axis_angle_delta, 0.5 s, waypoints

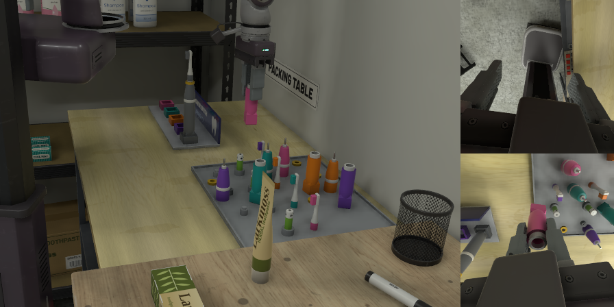R 172 -512 185, 0 -1 -100, -87 -50 1, 26. L 334 103 327, 0 0 -100, 0 -100 0, 94. Base. Camera -1050 -503 549, 92 3 -39, 5 -100 5

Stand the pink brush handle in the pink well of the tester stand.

right position: 17.0 11.5 -1.5; rotation: 0.19 -0.16 0.97 2.7; gripper: 0.0
left position: 0.1 0.0 0.0; rotation: -1.00 0.09 0.02 0.1
base: 0.0 0.0 0.0
